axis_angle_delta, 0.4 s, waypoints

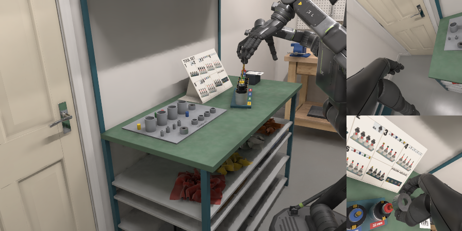R 372 -634 241, 0 0 -100, 72 -69 0, 35, tips 15 20 124, 24 69 125, 6 71 126, -10 42 56, -22 41 51. L 406 290 423, 0 0 -100, -97 -25 0, 96, tips 15 12 123, 21 -106 124, 4 -106 125, -13 -107 122, -28 -104 102. Base. Camera 573 1453 668, 12 -92 -37, -99 -11 -5

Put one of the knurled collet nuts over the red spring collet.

right position: -0.3 -0.1 -1.3; rotation: 0.00 0.00 1.00 13.9; gripper: 2.0; thumb: 0.1 1.5 -0.3; index: -0.1 -0.6 -0.1; middle: -0.1 -0.7 -0.3; ring: 0.0 0.0 0.1; little: 0.1 -0.1 0.1
base: 0.0 0.0 0.0
